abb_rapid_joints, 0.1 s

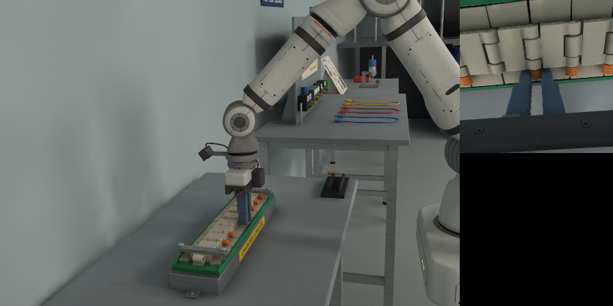R joints -14 27 109 0 44 17, 545 120 63, 0 0 -100, -4 -100 0, 11. Torso joints 476. Camera 273 1074 476, 29 -92 -26, -96 -28 -6
MoveAbsJ [-14.0,26.9,109.2,-0.2,43.9,16.6], vmax, fine, tool0;
g_MoveTo 10.6;
Set_torso [476.3];

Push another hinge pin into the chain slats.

MoveAbsJ [-14.0,26.9,109.0,-0.3,43.8,16.5], vmax, fine, tool0;
g_MoveTo 0.0;
